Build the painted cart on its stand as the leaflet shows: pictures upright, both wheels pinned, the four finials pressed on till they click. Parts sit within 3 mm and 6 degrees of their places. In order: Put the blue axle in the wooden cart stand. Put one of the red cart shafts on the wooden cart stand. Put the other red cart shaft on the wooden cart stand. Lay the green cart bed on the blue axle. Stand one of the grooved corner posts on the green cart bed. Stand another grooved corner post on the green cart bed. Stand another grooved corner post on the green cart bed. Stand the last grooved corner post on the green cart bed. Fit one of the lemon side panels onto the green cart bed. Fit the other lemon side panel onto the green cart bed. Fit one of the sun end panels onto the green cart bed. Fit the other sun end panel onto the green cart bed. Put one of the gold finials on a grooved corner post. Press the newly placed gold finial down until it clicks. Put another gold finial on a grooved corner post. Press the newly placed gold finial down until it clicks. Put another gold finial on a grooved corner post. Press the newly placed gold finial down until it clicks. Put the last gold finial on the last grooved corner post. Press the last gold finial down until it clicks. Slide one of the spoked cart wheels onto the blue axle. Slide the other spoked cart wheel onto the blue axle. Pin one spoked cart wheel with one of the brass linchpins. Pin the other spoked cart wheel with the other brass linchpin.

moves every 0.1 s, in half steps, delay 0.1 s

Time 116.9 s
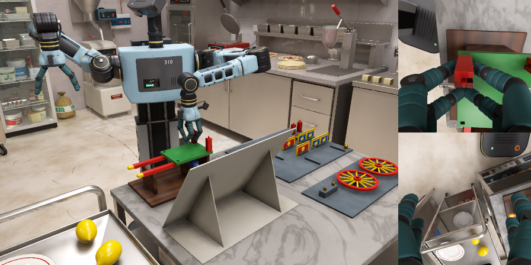C521 R372569543500600500596500527112t519434631i519566631m481566631r481434631e340527611 L488623552500600503559502420012t518514630i519486631m481495628r481506628e556554582

hold
Lt500493498i500512495m500506497r500494497
Lt500499500i500501500m500501500r500499500
Lt500502500i500498500m500498500r500502500
Lt500504500i500496500m500496500r500504500
Lt500508500i500493500m500490501r500510501
Lt500509500i500493500m500488502r500511502
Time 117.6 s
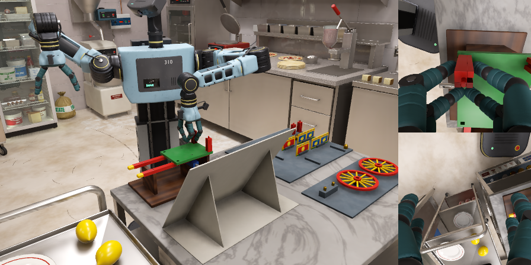C521 R372569543500600500596500527112t519434631i519566631m481566631r481434631e340527611 L488623552500600503559502420018t518517631i519483631m481492628r481509628e556554582

Lt500505500i500496500m500489502r500511502
Lt500501500m500492502r500508502
L503486503499500502500
L507458504501500502500m500497501r500503501
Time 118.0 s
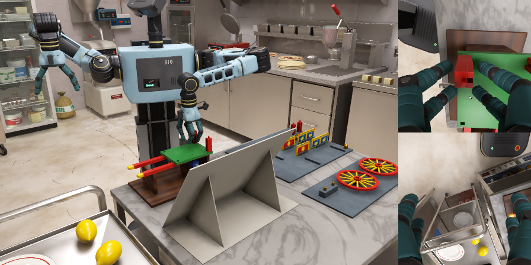C521 R372569543500600500596500527112t519434631i519566631m481566631r481434631e340527611 L488623552500600503559502420029t518523631i519478631m481480630r481520630e556554582

L521428513503500503500
L546408526507500504500
L577406544511500505500m500499500
L611418562513500506500
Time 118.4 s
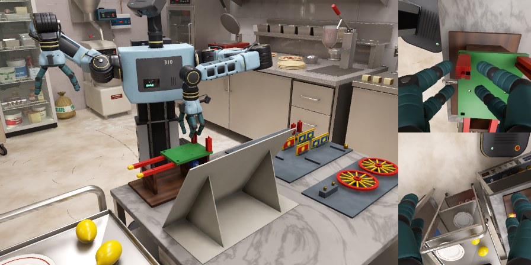C521 R372569543500600500596499527112t519434631i519566631m481566631r481434631e340527611 L492613554498600505560505420029t518522631i519478631m481478631r481522631e562550588

L637440574513500506500
L651460582513500506500
L656476586511500505500
L658488586512500503500
